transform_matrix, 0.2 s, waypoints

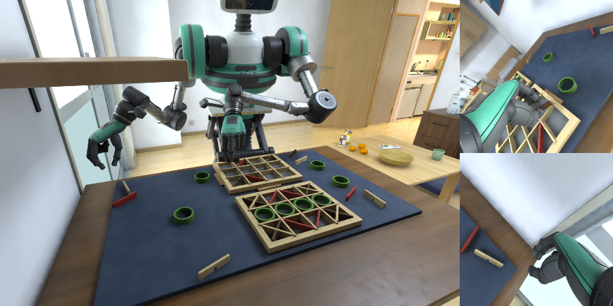R 312 -505 76, 4 -7 -100, 38 -92 8, 19, tips 15 30 124, 24 64 125, 6 64 126, -10 40 66, -21 40 59. L 355 -130 75, 13 0 -99, -95 28 -12, 0, tips 15 -39 124, 24 -53 125, 5 -54 125, -10 -41 57, -22 -41 52. Base. Camera 1014 -281 384, -89 21 -40, 23 97 -1
right matrix: 0.922 0.385 0.035 0.312 0.387 -0.919 -0.074 -0.505 0.004 0.082 -0.997 0.076; gripper: 0.019; thumb: 0.015 0.030 0.124; index: 0.024 0.064 0.125; middle: 0.006 0.064 0.126; ring: -0.010 0.040 0.066; little: -0.021 0.040 0.059
left matrix: -0.279 -0.952 0.126 0.355 -0.960 0.281 0.000 -0.130 -0.035 -0.121 -0.992 0.075; gripper: 0.000; thumb: 0.015 -0.039 0.124; index: 0.024 -0.053 0.125; middle: 0.005 -0.054 0.125; ring: -0.010 -0.041 0.057; little: -0.022 -0.041 0.052
base: 0.000 0.000 0.000

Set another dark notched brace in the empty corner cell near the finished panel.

right matrix: 0.922 0.385 0.035 0.312 0.386 -0.919 -0.074 -0.505 0.003 0.082 -0.997 0.075; index: 0.023 0.064 0.125; middle: 0.006 0.064 0.125; little: -0.021 0.039 0.059
left matrix: -0.385 -0.914 0.130 0.376 -0.921 0.389 0.009 -0.077 -0.059 -0.117 -0.991 0.075; thumb: 0.017 -0.057 0.117; index: 0.022 -0.045 0.122; middle: 0.005 -0.046 0.121; ring: -0.010 -0.042 0.057; little: -0.021 -0.041 0.052
